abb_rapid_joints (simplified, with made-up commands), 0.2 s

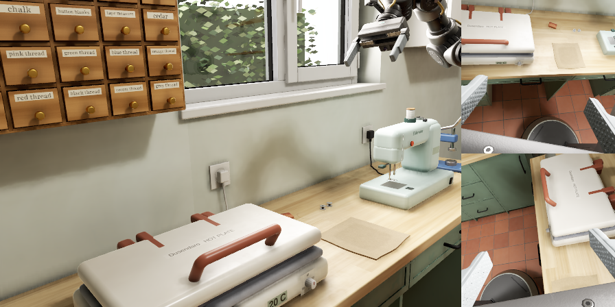R joints 14 94 35 127 -70 37 -73, 388 -375 523, 48 59 -64, 74 -67 -6, 110. L joints 127 55 -57 140 -64 31 -33, 340 151 583, 33 -67 -66, -88 -47 3, 110. Torso joints 788. Camera 642 613 521, 11 -97 -23, -99 -10 -5
T_ROB_R: MoveAbsJ [14.5,94.4,34.7,127.4,-69.6,37.1,-73.2], v10, fine, tool0;
T_ROB_R: g_MoveTo 110.0;
T_ROB_L: MoveAbsJ [126.7,55.3,-57.5,140.3,-63.6,31.4,-32.8], v10, fine, tool0;
T_ROB_L: g_MoveTo 110.0;
Set_torso [787.9];

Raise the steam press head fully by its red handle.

T_ROB_R: MoveAbsJ [14.4,91.8,34.2,128.2,-69.8,34.3,-72.8], v80, fine, tool0;
